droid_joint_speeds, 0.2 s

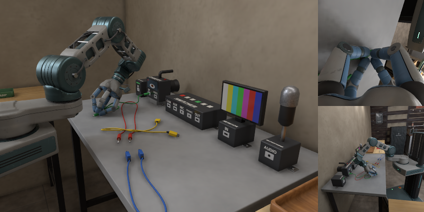R joints 24 -30 53 85 -61 80 -65, 447 60 22, -69 8 -72, -43 76 49, 9, tips 0 -16 155, 11 0 153, 0 12 153, -17 0 155. Torso joints 530. Base. Camera -237 -788 391, 76 57 -31, 60 -80 0

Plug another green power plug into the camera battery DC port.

[-0.03, 0.04, -0.02, 0.01, -0.02, 0.01, 0.01, 1.00, 0.000, 0.005, 0.000, 0.000, 0.000, 0.000, 0.000, 0.000, 0.000, 0.000, 0.000, 0.000, 0.000, 0.000, 0.000, 0.00]
